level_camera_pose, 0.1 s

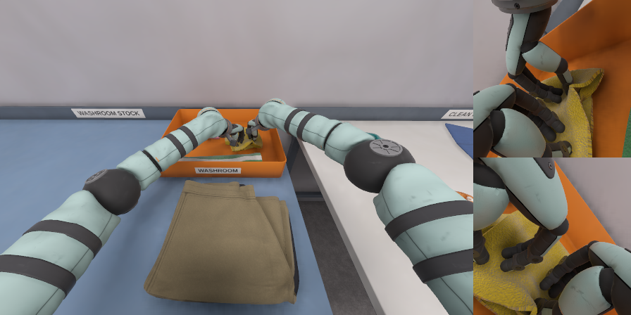R 65 399 541, -2 100 7, -31 -7 95, 11, tips 13 29 103, 18 51 105, 3 53 105. L 8 399 513, 11 98 16, -56 20 -81, 10, tips 13 -28 104, 18 -51 105, 4 -52 105. Base. Head 0 26. Camera 1227, 0 68 73, 100 0 0
R516600385498600507469493595011t500500500i500500500m500500500 L502600378511598516444520419010t500500500i500500500m500500500 B500500500 E500500

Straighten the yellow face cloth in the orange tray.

R516601385498600506469493595014t500498501i500501500 L500601379511598516444519419009t500499500i500502499
